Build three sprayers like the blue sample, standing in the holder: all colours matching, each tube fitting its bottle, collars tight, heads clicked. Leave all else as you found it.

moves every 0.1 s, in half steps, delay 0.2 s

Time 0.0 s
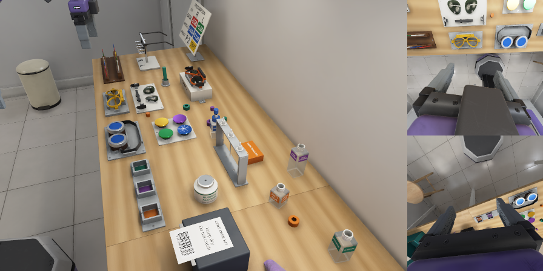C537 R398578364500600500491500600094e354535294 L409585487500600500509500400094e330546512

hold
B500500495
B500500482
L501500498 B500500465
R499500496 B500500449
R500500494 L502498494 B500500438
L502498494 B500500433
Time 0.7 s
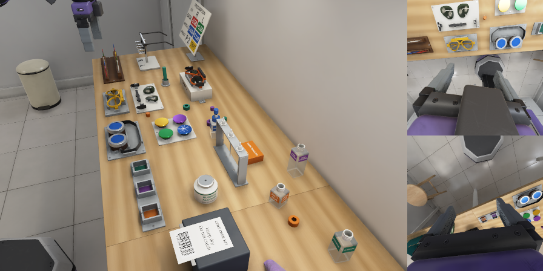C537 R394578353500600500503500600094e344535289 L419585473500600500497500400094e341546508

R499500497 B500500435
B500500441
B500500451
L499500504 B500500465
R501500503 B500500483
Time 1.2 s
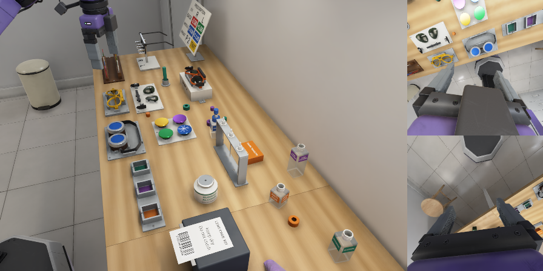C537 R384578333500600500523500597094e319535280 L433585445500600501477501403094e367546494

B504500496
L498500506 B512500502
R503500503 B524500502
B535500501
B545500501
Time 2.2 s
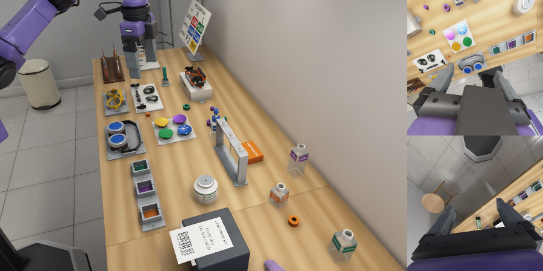C537 R415578322500600500526500597094e349535271 L467585434500600500474500403094e402546484

B564500501
L500500500 B561500500
B556500501
B548500501
B539500500
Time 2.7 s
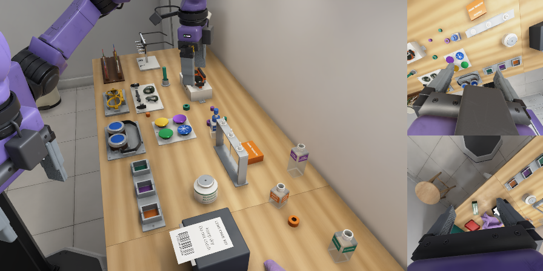C537 R448578314500600500526500597094e382535262 L500585425500600500475500403094e435546475

B528500500
B517500500
B507500501
B501500508
B499500520
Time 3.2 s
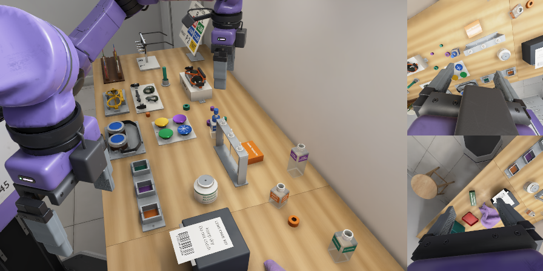C537 R461578310500600500525500597094e396535259 L513585422500600501475500403094e447546472

L499500504 B499500535
R503500503 L501502504 B500500547
B500500557
L499500504 B500500565
R499500502 B500500571
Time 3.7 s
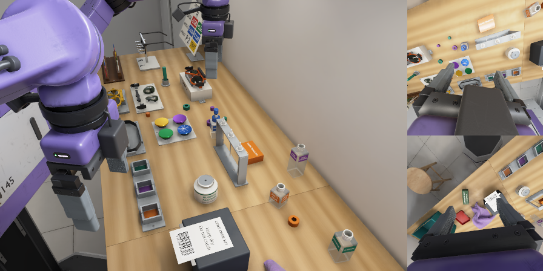C537 R468578323500600500512500599094e411535263 L504585441500600501488501401094e432546481

B500500575
B500500576
B500500574
B500500569
B500500563
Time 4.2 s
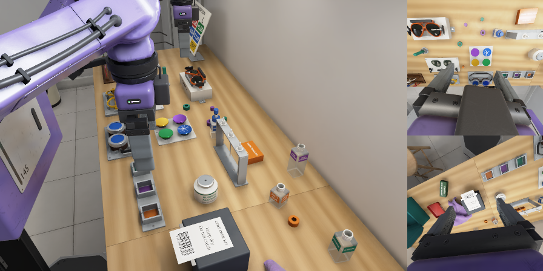C537 R478578351500600500484500599094e439534278 L480585474500600500516500401094e400547493

B500500554
B500500543
B500500530
L503498497 B500500517
R499500496 L504498495
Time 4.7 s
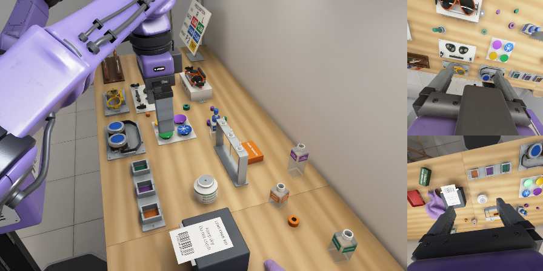C537 R480578372500600500466500594094e455534291 L458585493500600500535500406094e376547496

hold
hold
hold
hold
R509500505499510502500
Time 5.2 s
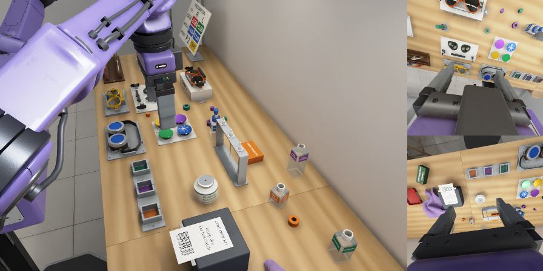C537 R480578371500600500465500594094e456535292 L458585493500600500535500406094e376546496

R523504507499526504463
R547516517499554508500
R569528527498578512500
R589542537501598517500
R600548543503610518500
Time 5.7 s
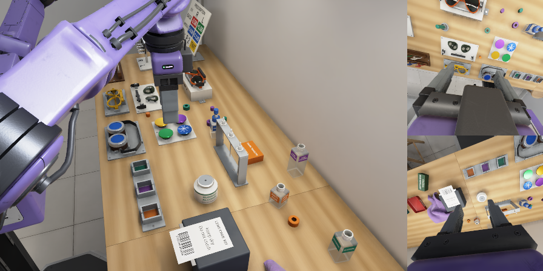C537 R487580374495600500494500600057e459535297 L458585493500600501535501406094e376546496

R605552545507616517500
R607552545510618514500
R609552546515618513500
R611552547516618509500
R615552548518618508500
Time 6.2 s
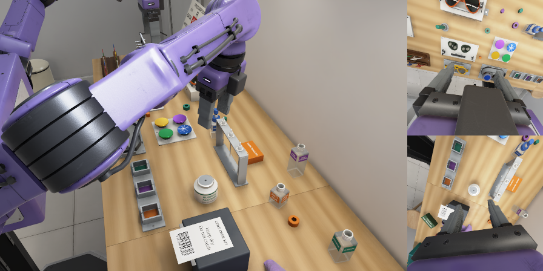C537 R511592385487598514575500566057e470543308 L458585493500600501535501406094e376546496

R615552548520620504500
R617552547521620500500
R618550545520618496500e518528535
R621548541520618492500
R622548540519618487500
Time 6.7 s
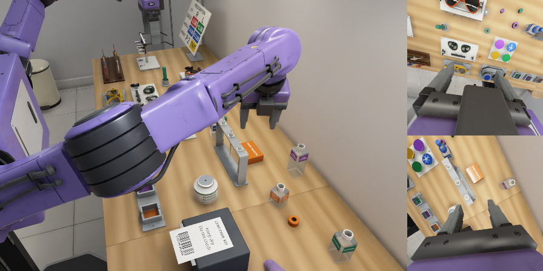C537 R540605396510594533595501470057e477553316 L458585493500600501535501406094e376546496

R619550536516616484500
R609550533513606485500
R586550526509584486500
R560546517506560489500
R531538508502532492500
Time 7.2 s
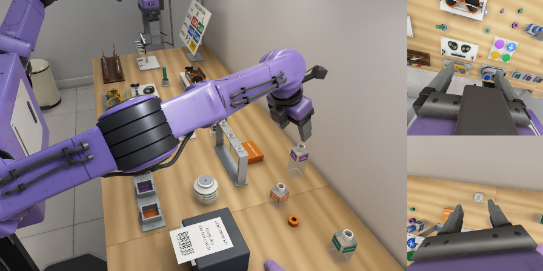C537 R562616403539589522548500412057e479561335 L458585493500600501535500406094e376546496

R514526502502514494500
hold
hold
R500500500
hold
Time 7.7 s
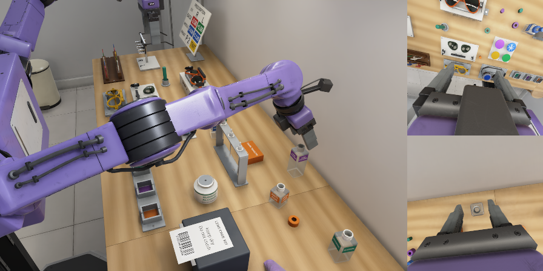C537 R566621404546587517534500406057e479565340 L458585493500600500535500406094e376546496

hold
R498508499499500504500
R498520499498500506500
R498538499498500508500
R498552499498500508500
R498554499
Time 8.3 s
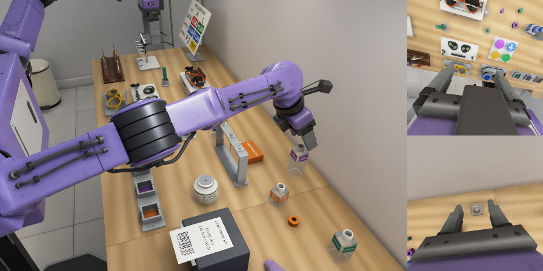C537 R566623404544588516534500406057e479568341 L458585493500600500535500406094e376546496

R499548497
R498534499
R498522499500500500475
R500508500
hold
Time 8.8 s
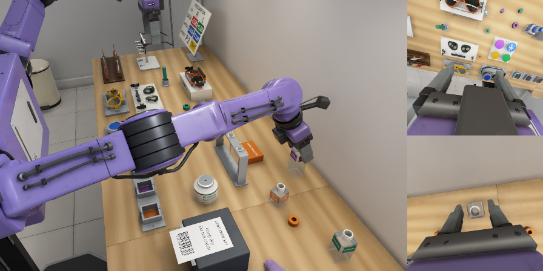C537 R566634404541590515534500406042e479573342 L458585493500600500535500406094e376546496

hold
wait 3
R500496500
R498486499
R492466498500504500500
R480444496500510500500
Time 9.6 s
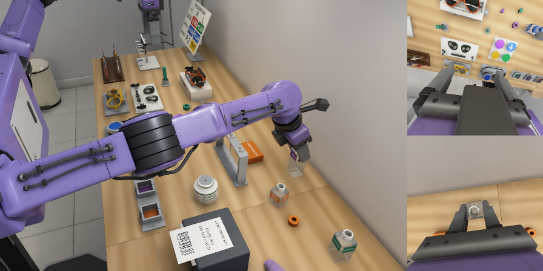C537 R566634404541590515534500406036e479573342 L458585493500600500535500406094e376546496

R459426491500518500500
R437418488498528499500
R419414484499536502500e466396470
R409414481499540502500
R406414480499542502500
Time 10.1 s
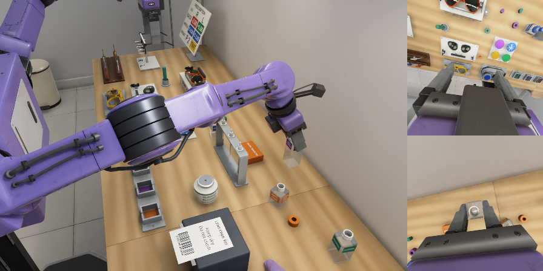C537 R556618402544590509519500402036e476556336 L458585493500600500535500406094e376546496

R404416479497542501500
R401424481499544502500
R397434481499546502500
R389458479499550502500
R383482479497552501500
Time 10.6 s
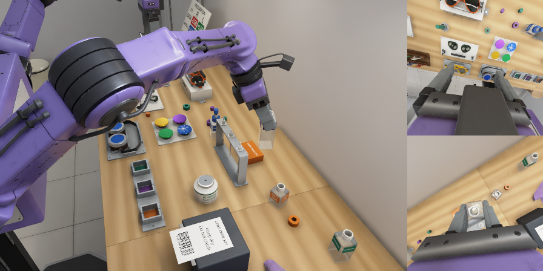C537 R536601398544590496489501401036e464536332 L458585493500600500535500406094e376546496

R379510478497554501500e449458507
R378528479499554502500e455466510
R377540477499554502500
R377544479499554502500
R377546479499554502500
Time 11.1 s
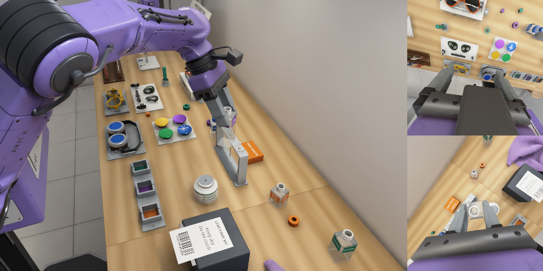C537 R509601393538590478450501413036e453527332 L458585493500600500535500406094e376546496

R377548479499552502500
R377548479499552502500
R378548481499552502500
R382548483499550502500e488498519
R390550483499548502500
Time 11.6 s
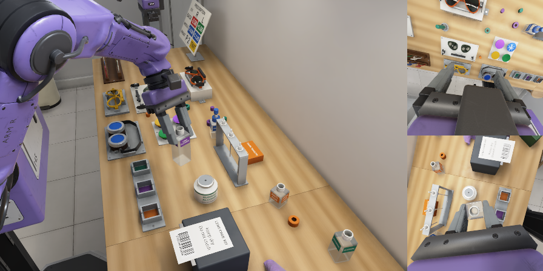C537 R478612388525590464417500445036e449524335 L458585493500600500535500406094e376546496

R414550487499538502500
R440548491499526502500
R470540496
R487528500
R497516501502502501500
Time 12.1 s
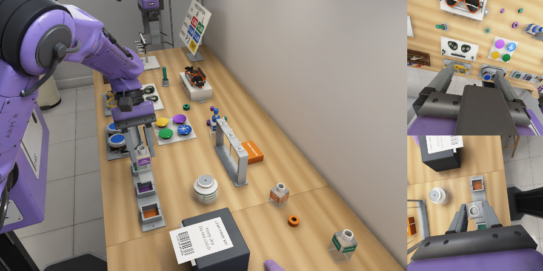C537 R461622385514590458405500468032e449526339 L458585493500600500535500406094e376546496

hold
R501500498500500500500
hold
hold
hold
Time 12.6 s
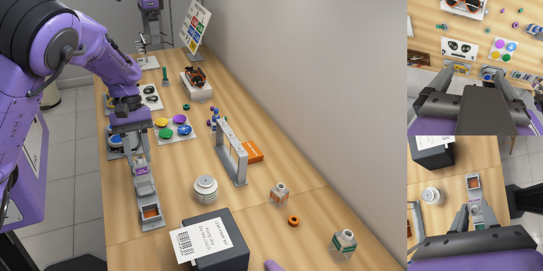C537 R460624385514590458405500469032e449526339 L458585493500600500535500406094e376546496

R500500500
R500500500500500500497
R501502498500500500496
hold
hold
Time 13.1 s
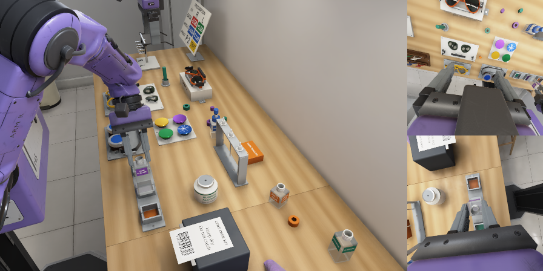C537 R460624385514590458405500469029e449526339 L458585493500600500535500406094e376546496

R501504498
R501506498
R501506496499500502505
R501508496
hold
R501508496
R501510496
